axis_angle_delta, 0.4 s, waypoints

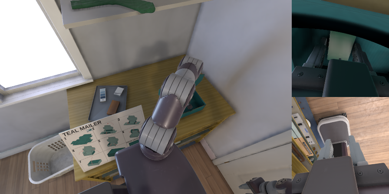R 395 -126 124, -7 0 -100, -1 -100 0, 38. L 367 440 22, 0 0 -100, 100 0 0, 60. Base. Head 68 56. Camera -30 68 891, 21 52 -83, 93 -38 0

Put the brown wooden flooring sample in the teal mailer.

right position: 0.0 0.0 0.0; rotation: 0.77 -0.64 0.00 0.1
left position: -0.5 -0.1 7.7; rotation: 0.70 -0.71 -0.09 0.1
base: 0.0 0.0 0.0
